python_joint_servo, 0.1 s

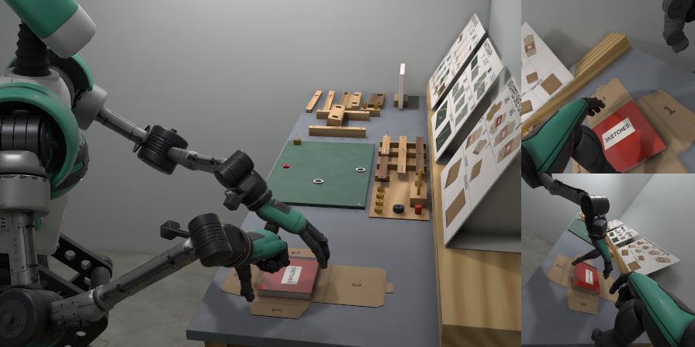R joints 4 33 27 113 82 -84 -48, 446 -324 107, 22 25 -94, 62 71 34, 44, tips 16 5 123, 15 85 118, 6 44 74, -10 40 66, -21 39 60. L joints 61 0 -68 81 20 -76 50, 527 -155 41, 4 -1 -100, -94 34 -4, 96, tips 16 24 117, 21 -117 118, 4 -116 120, -13 -114 117, -28 -112 97. Torso joints 233. Base. Camera 290 -1422 724, 13 93 -35, 99 -15 -2
right.servo_j([0.073, 0.581, 0.472, 1.971, 1.432, -1.461, -0.831])
right.gripper.move(0.044)
right.move_thumb(0.016, 0.005, 0.123)
right.move_index(0.015, 0.085, 0.118)
right.move_middle(0.006, 0.044, 0.074)
right.move_ring(-0.010, 0.040, 0.066)
right.move_little(-0.021, 0.039, 0.060)
left.servo_j([1.067, -0.003, -1.184, 1.411, 0.343, -1.325, 0.865])
left.gripper.move(0.096)
left.move_thumb(0.016, 0.024, 0.117)
left.move_index(0.021, -0.117, 0.118)
left.move_middle(0.004, -0.116, 0.120)
left.move_ring(-0.013, -0.114, 0.117)
left.move_little(-0.028, -0.112, 0.097)
torso.move(0.233)
base.move(0.000, 0.000, 0.000)

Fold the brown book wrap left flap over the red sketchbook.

right.servo_j([0.090, 0.573, 0.437, 1.949, 1.419, -1.441, -0.845])
right.gripper.move(0.031)
right.move_thumb(0.016, 0.012, 0.122)
right.move_index(0.016, 0.080, 0.117)
right.move_middle(0.007, 0.044, 0.074)
right.move_ring(-0.010, 0.040, 0.065)
right.move_little(-0.021, 0.039, 0.059)
left.servo_j([1.073, 0.016, -1.173, 1.457, 0.337, -1.336, 0.866])
left.move_thumb(0.015, 0.025, 0.116)
left.move_index(0.021, -0.119, 0.116)
left.move_middle(0.004, -0.118, 0.118)
left.move_ring(-0.013, -0.119, 0.114)
left.move_little(-0.028, -0.116, 0.094)
